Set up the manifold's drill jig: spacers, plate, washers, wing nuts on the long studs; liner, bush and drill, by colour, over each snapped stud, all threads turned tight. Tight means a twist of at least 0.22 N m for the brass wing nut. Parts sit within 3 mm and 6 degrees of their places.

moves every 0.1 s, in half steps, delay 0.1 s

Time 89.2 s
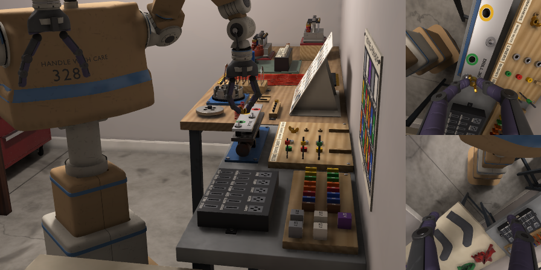C517 R413556546500600500582500557126t500426646i500574647e355480544 L524602629501600501599499512010t500513646i500487646e488493612

hold
L497498499
hold
hold
hold
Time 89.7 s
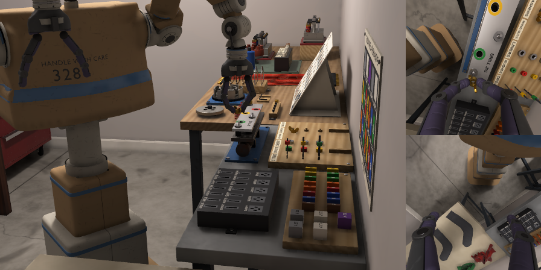C517 R413556546500600500582500557126t500426646i500574647e355480544 L521601627500600500599500511010t500513646i500487646e483492611

hold
L499498503
hold
hold
L499514503
L499530503
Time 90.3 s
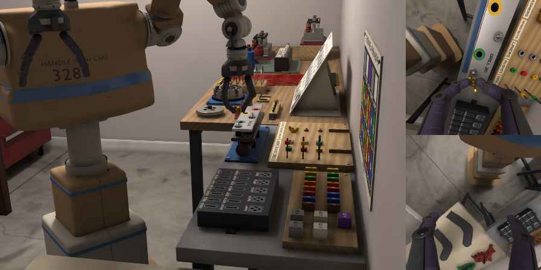C517 R413556546500600500582500557126t500426646i500574647e355480544 L521601627500600500599500511010t500513646i500487646e483492611

L499530503
L501520502
L498512501
L497510502
L497508502
